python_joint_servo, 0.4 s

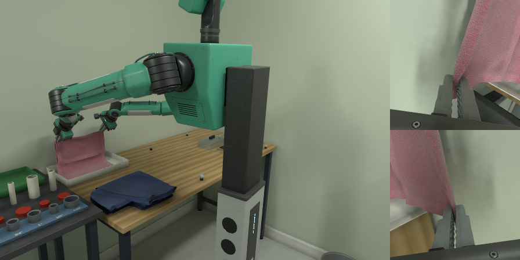R joints 53 8 -56 55 12 -56 -39, 854 -90 204, 70 -4 -71, 71 -4 70, 4. L joints 72 22 -98 56 43 -35 -29, 872 175 208, 71 -7 -70, -70 2 -71, 8. Torso joints 850. Base. Camera -574 985 702, 55 -79 -27, -81 -58 3
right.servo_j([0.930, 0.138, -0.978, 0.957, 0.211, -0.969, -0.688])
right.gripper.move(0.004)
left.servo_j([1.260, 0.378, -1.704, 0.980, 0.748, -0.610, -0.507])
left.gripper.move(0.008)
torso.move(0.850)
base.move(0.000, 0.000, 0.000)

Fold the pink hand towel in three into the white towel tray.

right.servo_j([0.898, 0.131, -0.959, 0.957, 0.190, -0.943, -0.622])
right.gripper.move(0.002)
left.servo_j([1.272, 0.373, -1.726, 0.969, 0.758, -0.612, -0.567])
left.gripper.move(0.005)
